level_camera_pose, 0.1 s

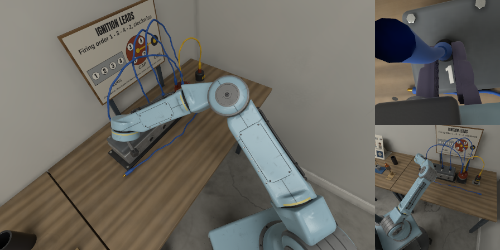R -320 567 402, -51 77 40, 62 0 79, 14. Base. Camera 711, -5 79 61, 100 6 0
R420642350449577540562500579014 B500500500

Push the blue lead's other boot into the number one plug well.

R420645351450578539562500579001
